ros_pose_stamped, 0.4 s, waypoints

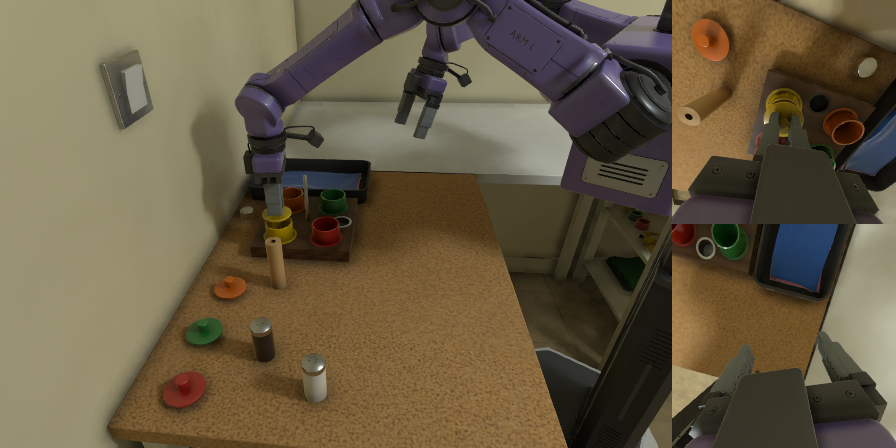R 495 58 163, 17 26 -95, 84 -55 0, 92. L 568 445 101, 0 0 -100, 64 -77 0, 17. Base. Camera 8 932 532, 54 -64 -55, -78 -63 -3
right_pose: {position: {x: 0.4947, y: 0.0581, z: 0.1634}, orientation: {x: -0.868, y: -0.471, z: -0.141, w: 0.076}}
right_gripper: {position: 0.0918}
left_pose: {position: {x: 0.5681, y: 0.4448, z: 0.1009}, orientation: {x: -0.940, y: -0.340, z: 0.001, w: 0.000}}
left_gripper: {position: 0.0168}
base: {forward: 0.0000, left: 0.0000, turn_left: 0.000}

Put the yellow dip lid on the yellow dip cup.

right_pose: {position: {x: 0.4952, y: 0.0577, z: 0.1637}, orientation: {x: -0.868, y: -0.471, z: -0.141, w: 0.076}}
left_pose: {position: {x: 0.5681, y: 0.4448, z: 0.0969}, orientation: {x: -0.941, y: -0.340, z: 0.000, w: 0.001}}
left_gripper: {position: 0.0143}
base: {forward: 0.0001, left: 0.0000, turn_left: -0.001}
